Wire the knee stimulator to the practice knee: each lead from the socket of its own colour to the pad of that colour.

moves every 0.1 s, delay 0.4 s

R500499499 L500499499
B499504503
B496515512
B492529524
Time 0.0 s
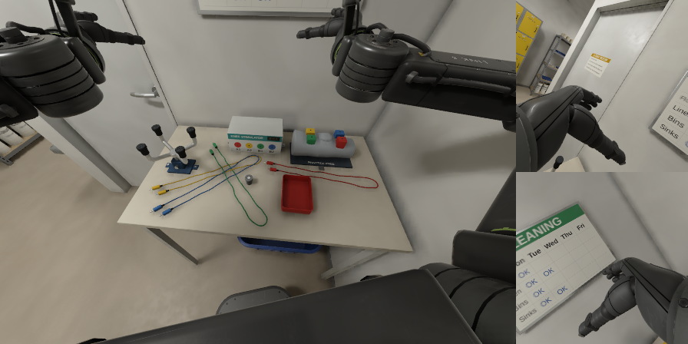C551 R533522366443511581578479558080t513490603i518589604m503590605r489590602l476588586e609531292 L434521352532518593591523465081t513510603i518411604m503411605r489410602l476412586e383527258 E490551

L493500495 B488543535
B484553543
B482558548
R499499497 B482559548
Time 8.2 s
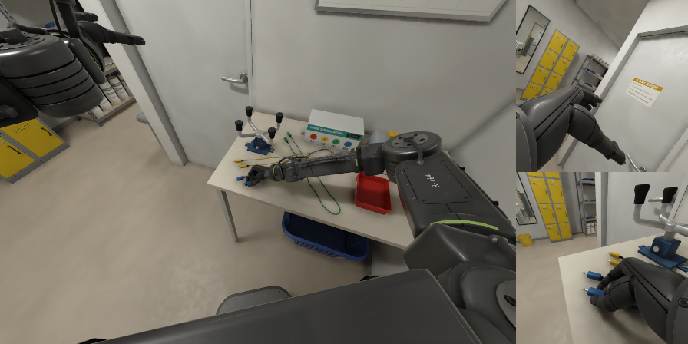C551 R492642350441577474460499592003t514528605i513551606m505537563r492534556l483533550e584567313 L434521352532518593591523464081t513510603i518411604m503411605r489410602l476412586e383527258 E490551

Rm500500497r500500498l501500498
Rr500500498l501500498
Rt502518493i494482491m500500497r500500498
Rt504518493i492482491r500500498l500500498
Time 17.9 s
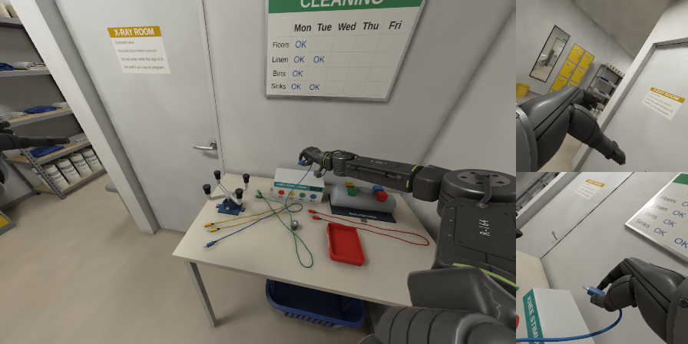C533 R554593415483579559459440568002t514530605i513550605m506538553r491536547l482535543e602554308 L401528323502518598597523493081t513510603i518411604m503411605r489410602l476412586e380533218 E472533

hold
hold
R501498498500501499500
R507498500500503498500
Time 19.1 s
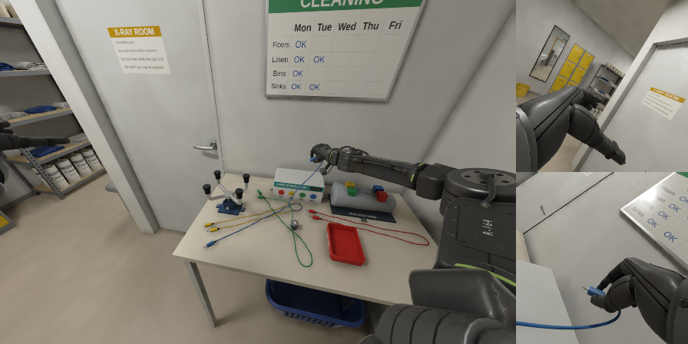C533 R567591419501579561461444573002t514529604i513550605m506538553r491536547l482535543e602552308 L401528323502518598597523493081t513510603i518411604m503411605r489410602l476412586e380533218 E472533

R638514456473526457500t501516494i503483493e511510488
R615514449475521464500t501518493i504482492e512509485
R577509458482514475500t501519492i504481491e510507488
R541504474490508486500e505504493
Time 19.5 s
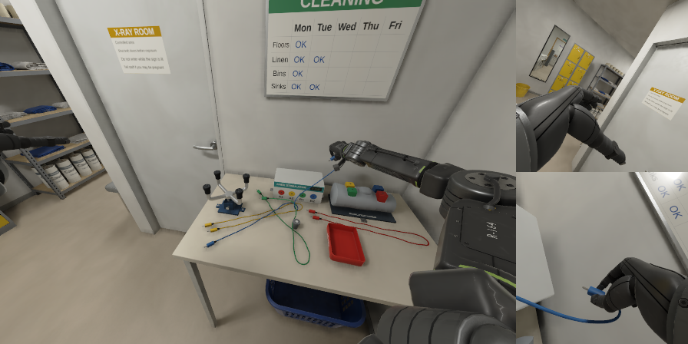C533 R598592420539579547466465587002t514530604i513550606m506538553r491536547l482535543e603555306 L401528323502518598597523493081t513510603i518411604m503411605r489410602l476412586e380533218 E472533

Rt506519493i498482492e501501498
Rt507516494i503485494
Rt505511496i502491497
Rt501509497i501492498
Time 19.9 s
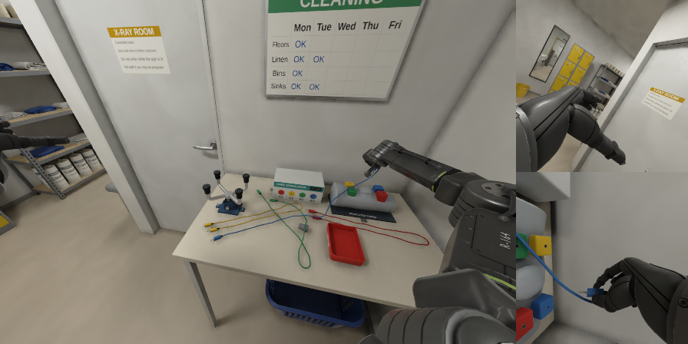C533 R632596406573567517479498598001t510530604i516549605m506538553r491536547l482535543e606557302 L401527323502518598597523493081t513510603i518411604m503411605r489410602l476412586e379533218 E472533

Rt499509497
hold
hold
hold
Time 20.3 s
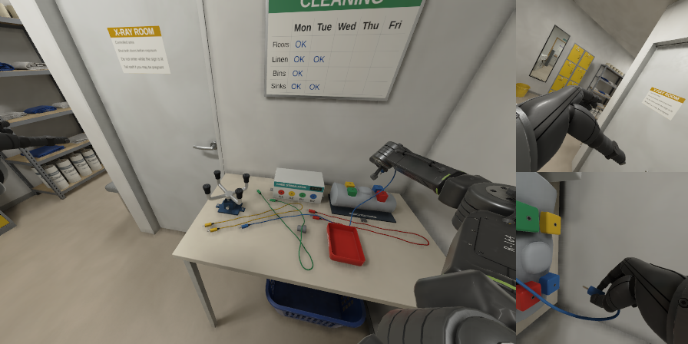C533 R635596405575564514481501598002t516529604i514550605m506538553r491536547l482535543e607557302 L401527323502518598597523493081t513510603i518411604m503411605r489410602l476412586e380533218 E472533

R506513499500500499500
R512527500501501498500
R515537500
R514537500500500500500t499508498i502490497
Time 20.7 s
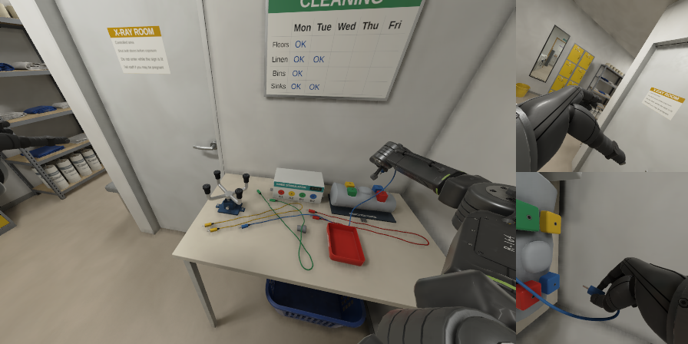C533 R635596405575564514481501598002t515530604i513551606m506538553r491536547l482535543e607557302 L401527323502518598597523493081t513510603i518411604m503411605r489410602l476412586e380533218 E472533

R508527499500500501500t499510497i502488496
R504515499t499512496i502486495
R501505498t499508497i501490496
hold
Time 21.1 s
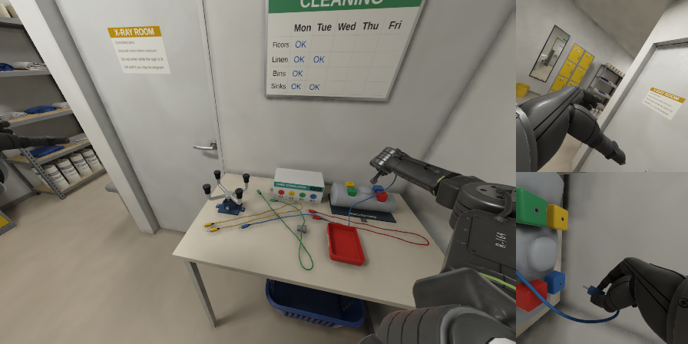C533 R638604405576563514482501598002t515530604i513551606m506538553r491536547l482535543e605558304 L401527323502518598597523493081t513510603i518411604m503411605r489410602l476412586e380533218 E472533

Rt500509497
Ri501492497
hold
R499501499500500497500
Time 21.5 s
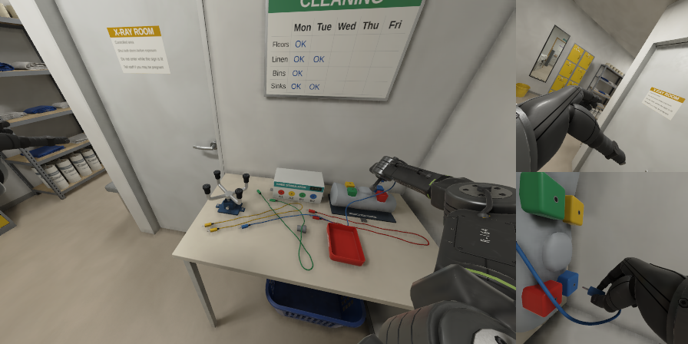C533 R640609405576564514482501598002t514529604i513550605m506538553r491536547l482535543e604559305 L401527323502518598597523493081t513510603i518411604m503411605r489410602l476412586e380533218 E472533

R498503499500500493500
R498505500500500490500
R497505500501500489500
R498503500501500491500
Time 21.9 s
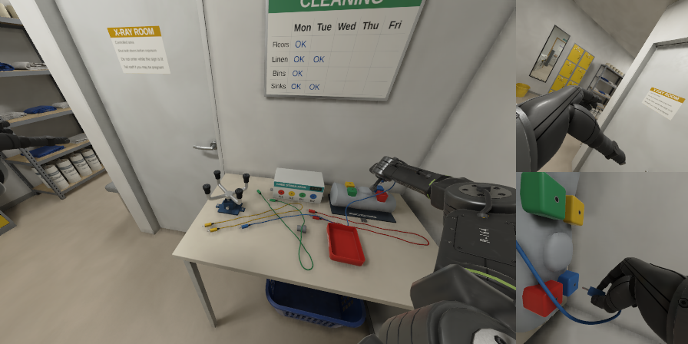C533 R640610405576564514482501598002t514529604i513550605m506538553r491536547l482535543e604559305 L401527323502518598597523493081t513510603i518411604m503411605r489410602l476412586e380533218 E472533

hold
hold
R499499498
hold
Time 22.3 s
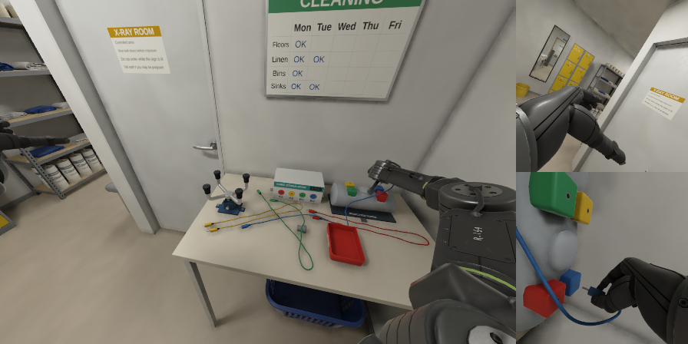C533 R639611406582555514482503598002t514529604i513550605m506538553r491536547l482535543e603559307 L401527323502518598597523493081t513510603i518411604m503411605r489410602l476412586e380533218 E472533

hold
hold
R499501498501500499500
R499504498
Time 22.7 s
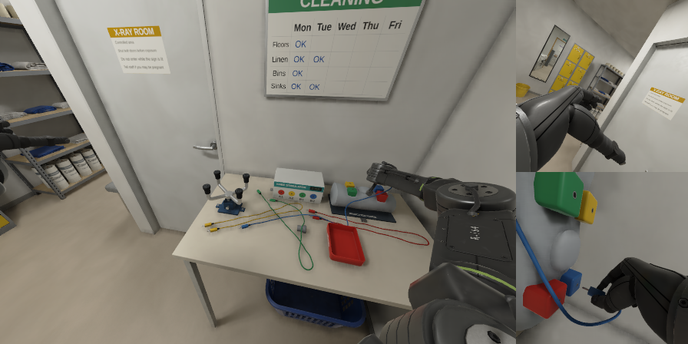C533 R639611406583553514482503598002t514529604i513550605m506538553r491536547l482535543e602560307 L401527323502518598597523493081t513510603i518411604m503411605r489410602l476412586e380533218 E472533

R499506498
R499508498
R499507498501500500500
R500507498
R500506498
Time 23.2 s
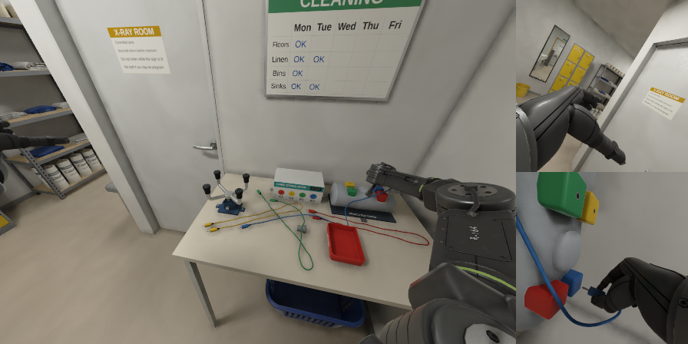C533 R639613406584553514482502598002t514529604i513550605m506538553r491536547l482535543e602560307 L401527323502518598597523493081t513510603i518411604m503411605r489410602l476412586e380533218 E472533

R501505498
R500505498t502510497i502490497
R501505498t503512496i502488496
Rt503514495i502486495
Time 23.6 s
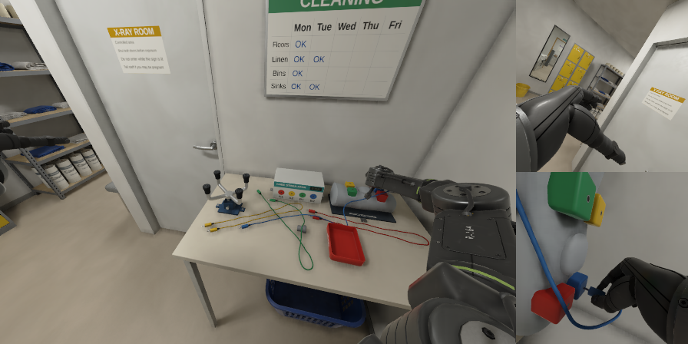C533 R639615406584552515482502598002t513529604i513550605m506538553r491536547l482535543e602561308 L401527323502518598597523493081t513510603i518411604m503411605r489410602l476412586e380533218 E472533

Rt504515495i503484494
Rt504517494i503482493
R501502499t504518493i504480492
hold
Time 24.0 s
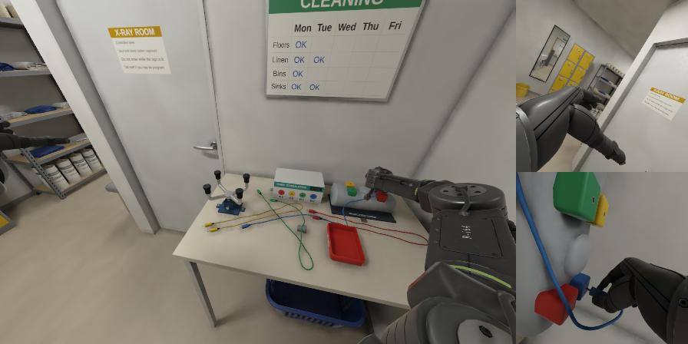C533 R639616406584552515482501598001t512530604i513551605m506538553r491536547l482535543e602561309 L401527323502518598597523493081t513510603i518411604m503411605r489410602l476412586e380533218 E472533

hold
R500500499t503514495i503485495
R500499499t501505499i501495499
Rt500499500i500501500
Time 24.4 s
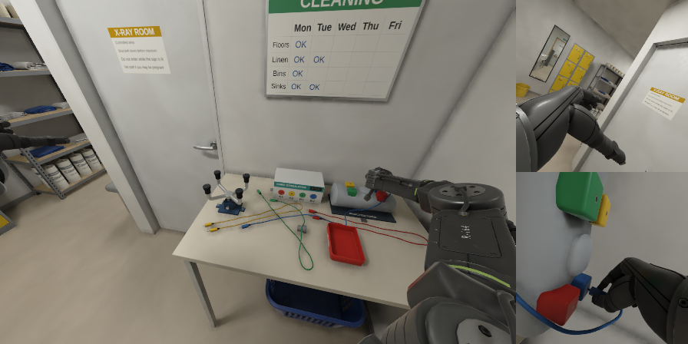C533 R639616406584552515482501598001t513530604i513550605m506538553r491536547l482535543e601561308 L401527323502518598597523493081t513510603i518411604m503411605r489410602l476412586e380533218 E472533

R501498499t500499500
R502493499501500498500t500498500i499501500
R504487500502500496500t500498500i499502500
R505483500502500495500t500498500
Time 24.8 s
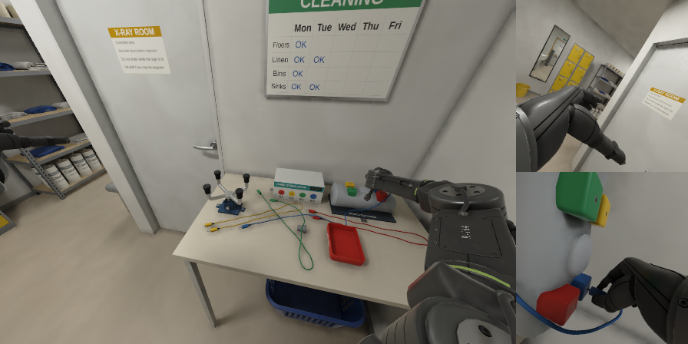C533 R639616406584552515482502598003t513529604i513552606m506538553r491536547l482535543e601561308 L401527323502518598597523493081t513510603i518411604m503411605r489410602l476412586e380533218 E472533

R506482500502501495500
R504486499t500498500m500499502r500499502l500500501
Rm500499503r500498503l501498503
R500496499501500499500m500499506r500498506l500498504
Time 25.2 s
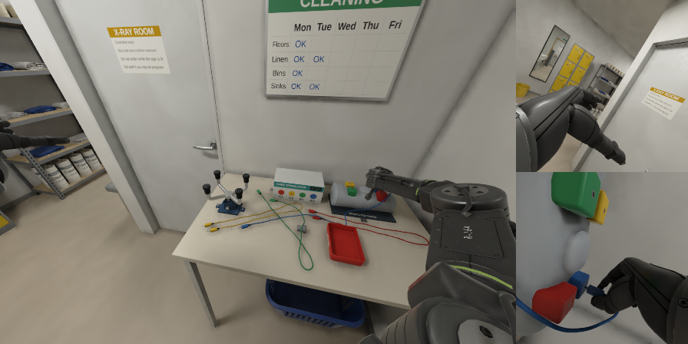C533 R640614406585550515482501598006t513527604i513554606m506538553r491536547l482535543e602561307 L401527323502518598597523493081t513510603i518411604m503411605r489410602l476412586e380533218 E472533

Rt500503500i501495500m500499508r500499507l500499506
Rt500505500i501493500
Ri501493500
Rt500504500i501493499
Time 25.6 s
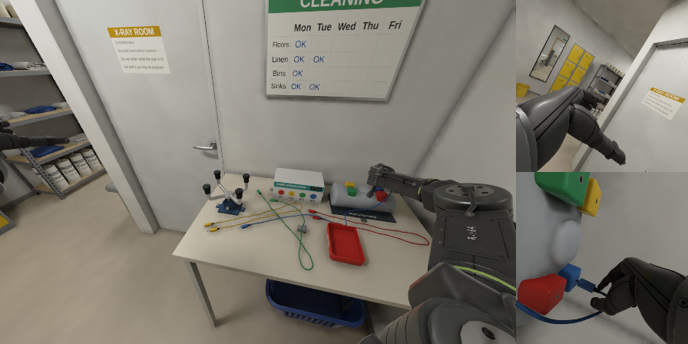C533 R642611406587547515483500599008t513525604i512554606m506537556r492534551l482533546e602560307 L401527323502518598597523493081t513510603i518411604m503411605r489410602l476412586e380533218 E472533

Rt500504500i501493499
Rt500504500
Rt500505500
Rt500505500i500499500
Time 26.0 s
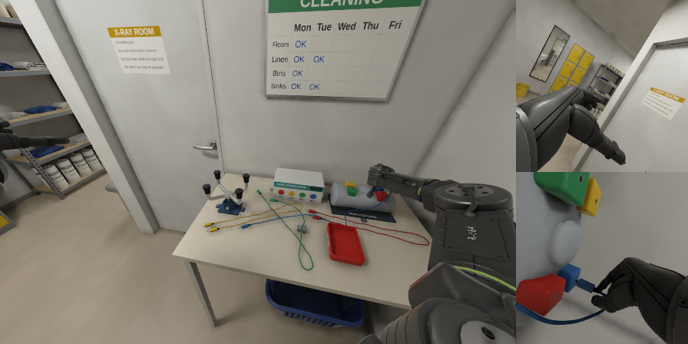C533 R641611406587547515483500598000t513530604i514546606m506536562r492534556l482533550e602560307 L401527323502518598597523493081t513510603i518411604m503411605r489410602l476412586e380533218 E472533

R500499498t501508497i502491497m500500499r500500499l501500499
Rt501513495i502485494m500500497r500500497l501500498
R500500499t501513495i502485494
R500501499t501513495i500485493m500500497l501500498
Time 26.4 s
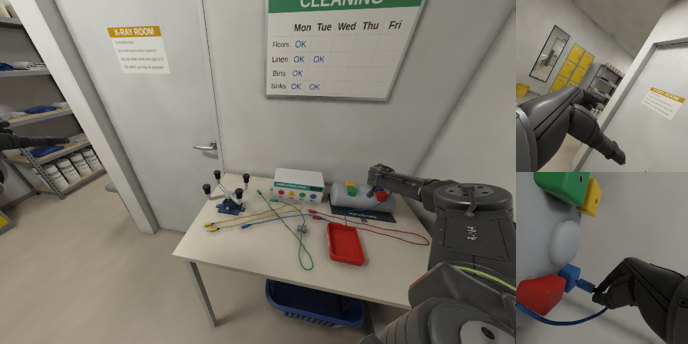C533 R641611406587547515483500598000t513533605i514544606m506536562r492534556l482533550e602560307 L401527323502518598597523493081t513510603i518411604m503411605r489410602l476412586e380533218 E472533

R500503499t501515494i499484492m500500497r500500498l500500498
R500505498t503518492i502481490r500500498
R501507498t504520491i503479489m500500497r500500498l500500498
R501508497t505522490i504477488r500500498
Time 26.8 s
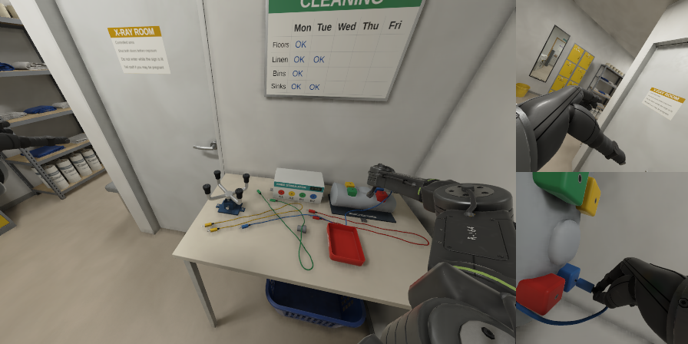C533 R642611406587547515483500598000t512535604i516541605m506536559r492534553l482533548e602561307 L401527323502518598597523493081t513510603i518411604m503411605r489410602l476412586e380533218 E472533

R502509498t507523489i505475486m500500497r500500498l500501498
R502510498r500500498
R503512498m500501498r500501498l500501498
R503513498
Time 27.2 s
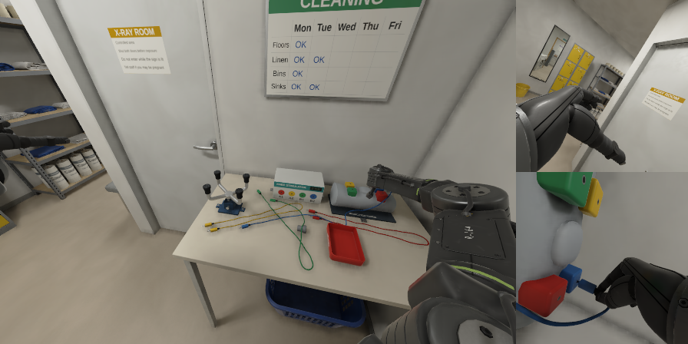C533 R642612406587547516483500598000t507537603i514541605m506536556r492534551l482533546e602561308 L401527323502518598597523493081t513510603i518411604m503411605r489410602l476412586e380533218 E472533

R503513498t509521490m500501499r500501499
R503513499
hold
R503513500r500501499l500501499
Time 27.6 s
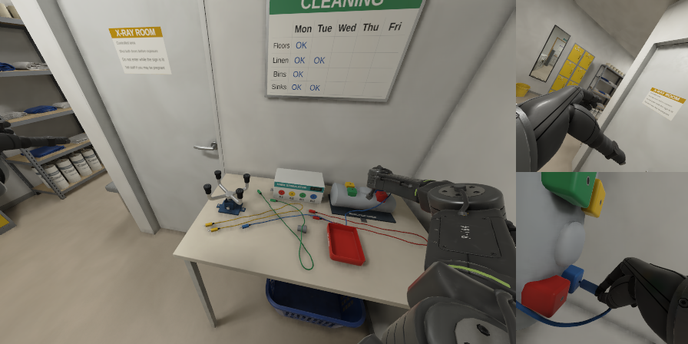C533 R643613407587547516483499599000t506539602i514541605m506537553r492534548l482534544e602562310 L401528324502518598597523493081t513510603i518411604m503411605r489410602l476412586e381534219 E472533

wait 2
R504513502t510522489i506472483
R504513503t510522488i506471482
R504512503
hold
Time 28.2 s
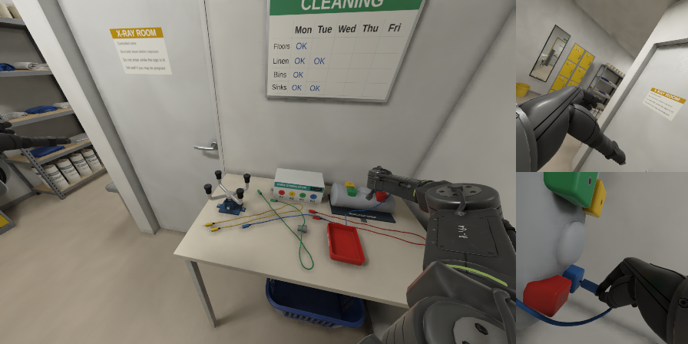C533 R643613407587547516483499599000t505540602i514541605m506538553r492536547l482535543e602562311 L401528324502518598597522493081t513510603i518411604m503411605r489410602l476412586e381534220 E472533

hold
hold
R503511500
hold
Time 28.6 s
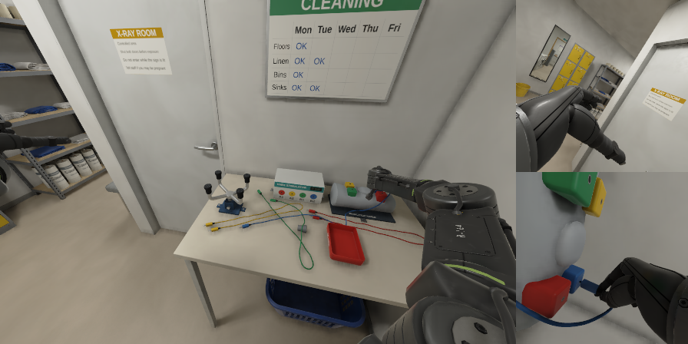C533 R643613408587547516483499599000t505543600i515539604m506538553r492536547l482536542e601562311 L401528324502518598597522493081t513510603i518411604m503411605r489410602l476412586e381533220 E472533

hold
hold
hold
R500502499
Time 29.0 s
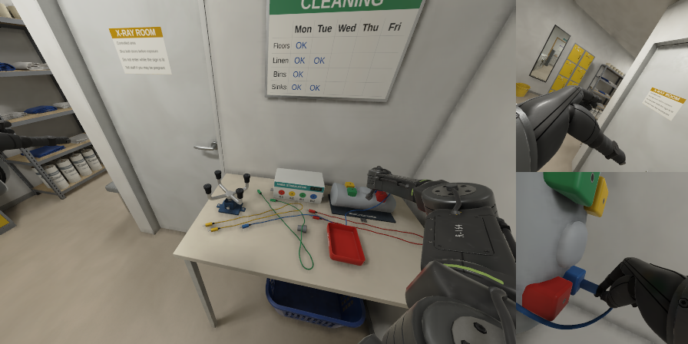C533 R643614408587547516483499599000t505544600i515539604m506538552r492536547l482536542e600562311 L401528324502518598597523493081t513510603i518411604m503411605r489410602l476412586e380533219 E472533

R500499499
R500498499e502502497
Rt510518491e503507496
Ri505476484
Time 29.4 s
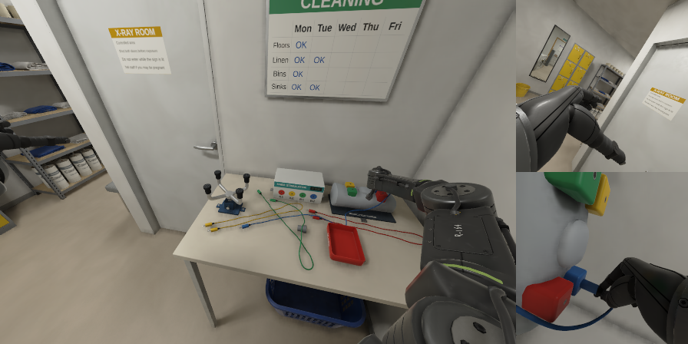C533 R643614407587547515483499599000t506544600i515538604m506538552r492536547l482536542e600562310 L401527324502518598597523493081t513510603i518411604m503411605r489410602l476412586e380533219 E472533

Re502510496
Re502512496
hold
Re502514495
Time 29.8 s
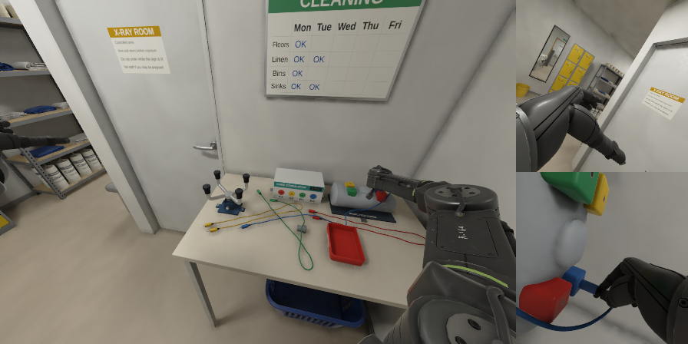C533 R643614407587547515483500598000t507544600i515536603m506538552r492536547l482536542e600563309 L401527323502518598597523493081t513510603i518411604m503411605r489410602l476412586e380533218 E472533

hold
Re501514496
Re500514497
Re500515497
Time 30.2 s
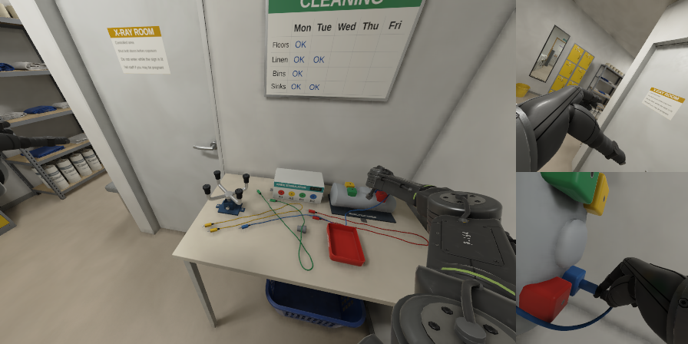C533 R643614407587547515483500598000t507545600i515536603m506538553r492536547l482536542e601566307 L401528323502518598597523493081t513510603i518411604m503411605r489410602l476412586e380533218 E472533

Re499516497
Re498518497
R499499497e498518497
Re497520497
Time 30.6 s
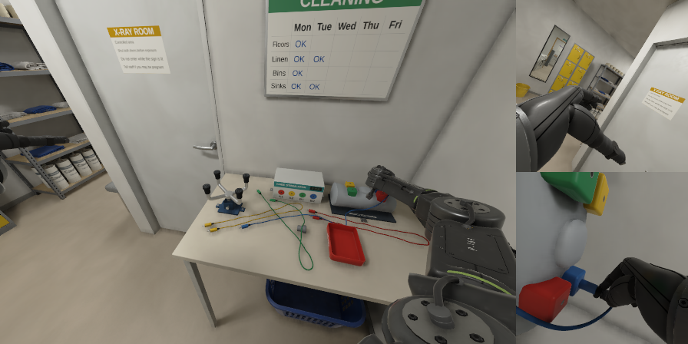C533 R642614407587547516483500598000t507545600i515536603m506538553r492536547l482536542e602570306 L401527323502518598597523493081t513510603i518411604m503411605r489410602l476412586e380533218 E472533

Rt509517491i505478485e496521497
R499497497t507507497i502488493m500500502r500499501l500500501
R499495497t506489503i499508501m500499506r500499505l500499503
Rt505477505i497521503r500497506l501498506
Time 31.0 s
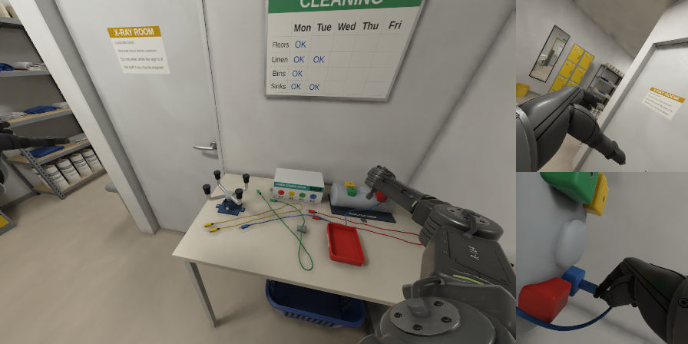C533 R642614407587547516483500598000t507545600i515536603m506538553r492536547l482536542e601575305 L401528323502518598597523493081t513510603i518411604m503411605r489410602l476412586e379533218 E472533

R497493498500500500500t506475505i497523503r500499506l500498504
R487491496500501503500t507476504i497521503m500500505
R475487496501502509500t502492501i499506500m500500502r500501502l500500501
R460483496502504519500t500499500m500500502l501500502
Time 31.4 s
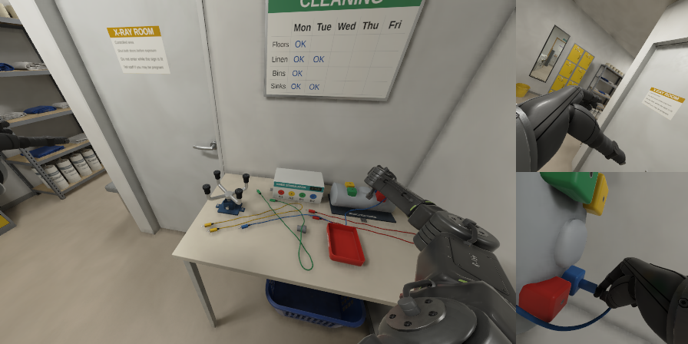C533 R642613407587547515483500598000t507538601i515539602m506537557r492534551l482534546e601578304 L400527323502518598597523493081t513510603i518411604m503411605r489410602l476412586e379533218 E472533

R449481498502506529500t499503500m499500501
R441483501503507536500
R436486502503508541500m500500501
R434491497503508543500
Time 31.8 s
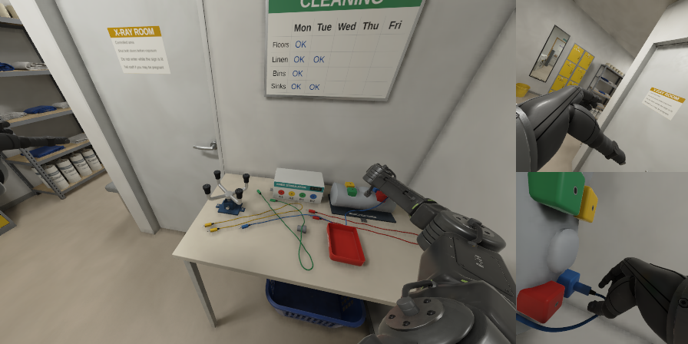C533 R636610407583553514484498599016t513519605i512558605m506537561r492534555l482533549e603576303 L401527323502518598597523493081t513510603i518411604m503411605r489410602l476412586e380533218 E472533

R434494490503509544500
R435496481503509544500
R437499473503509544500e513504482
R440504468503509544500e514511477
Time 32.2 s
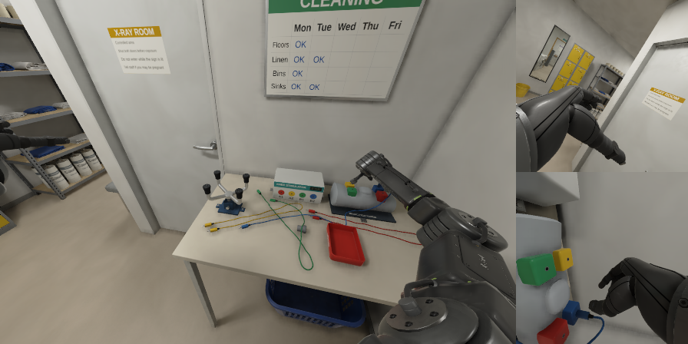C533 R617607407557581511495490599014t513521605i512558605m505537562r492534555l482533550e601576305 L401527323502518598597523493081t513510603i518411604m503411605r489410602l476412586e380533218 E472533

R444511467503509544500
R452523469503509544500
R462536472503509544500
R472550476503509544500
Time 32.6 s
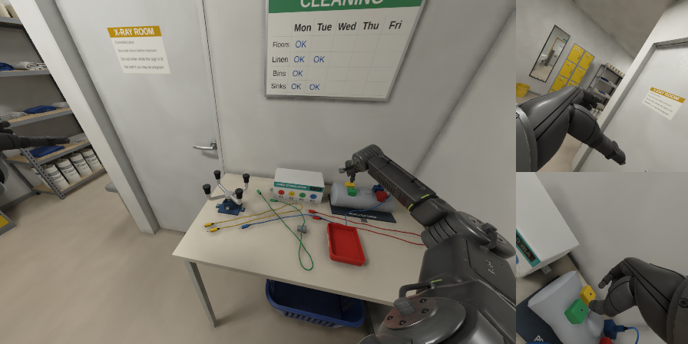C533 R596607401516598511510487599014t513521605i512558605m506537562r492534555l482533550e605577300 L401527323502518598597523493081t513510603i518411604m503411605r489410602l476412586e380533218 E472533

R480560479503509542500
R483564482503508536500
R485562484503507528500
R486553487502505519500
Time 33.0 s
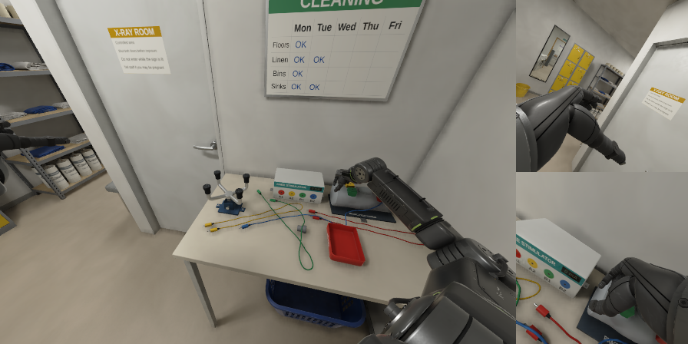C533 R581616393472595515523492597014t513521605i512558605m506537562r492534555l482533550e604591291 L401528323502518598597523493081t513510603i518411604m503411605r489410602l476412586e380533218 E472533

R488541489501503511500
R493526493
R496513495
hold
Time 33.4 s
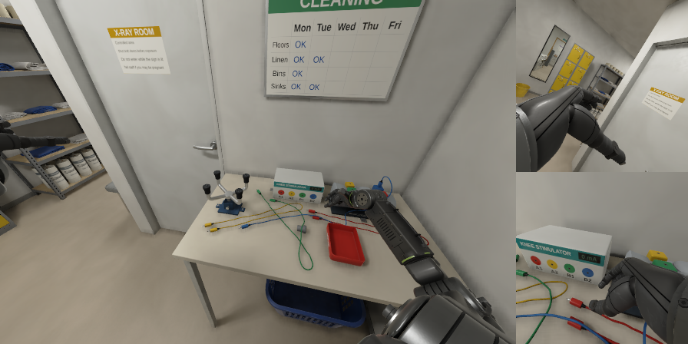C533 R575635389443579521532499595014t513521605i512558605m506537562r492534555l482533550e597607282 L401527323502518598597523493081t513510603i518411604m503411605r489410602l476412586e380533218 E472533

hold
R500499499
hold
R498499501
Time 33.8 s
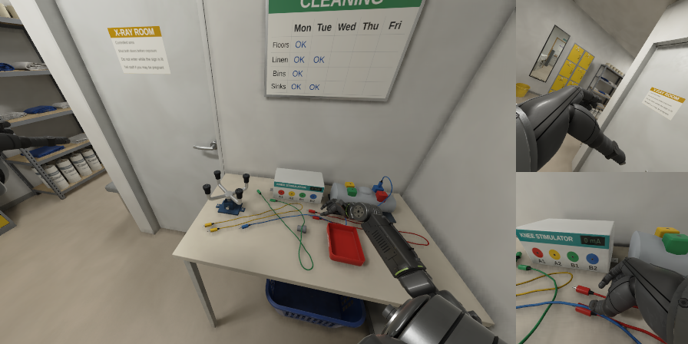C533 R573642387439577521534500594014t513521605i512558605m506537562r492534555l482533550e595611280 L401528323502518598597523493081t513510603i518411604m503411605r489410602l476412586e380533218 E472533

R493501506
R486504512
R480509516500499500500
R478513517
R482516513
R488516508500499500500
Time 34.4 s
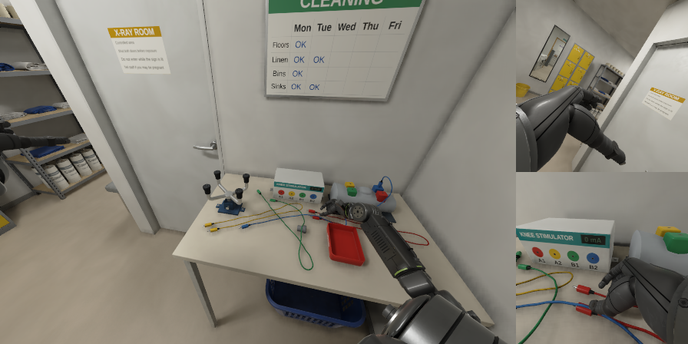C533 R572642388440577521534500594014t513521605i512558605m506537562r492534555l482533550e594611282 L401528323502518598597523493081t513510603i518411604m503411605r489410602l476412586e380533218 E472533

hold
hold
hold
Rt499505499i500497500
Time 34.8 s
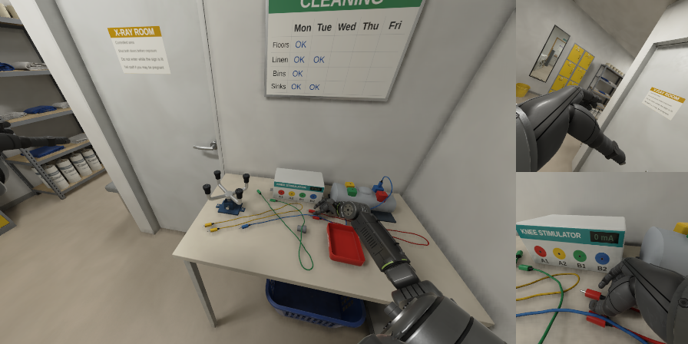C533 R566646393439577521533501594014t513521605i512558605m506537562r492534555l482533550e589612287 L401528323502518598597523493081t513510603i518411604m503411605r489410602l476412586e380533218 E472533

Rt499506499i500495500
hold
Rt499504500i500495500
Rt500503500i501494500
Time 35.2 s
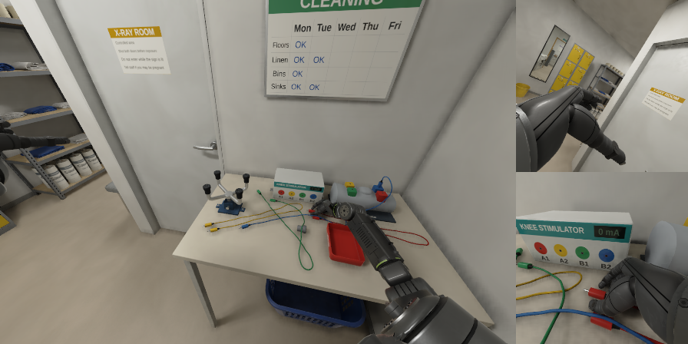C533 R565648394439577520532500595014t513521605i512558605m506537562r492534555l482533550e589613288 L401527323502518598597523493081t513510603i518411604m503411605r489410602l476412586e380533218 E472533

Rt500503500i501494500
Rt500504500i501494500
R500501499t499501500i500497499
Rt500508497i501490496m500500499r500500499l500500499
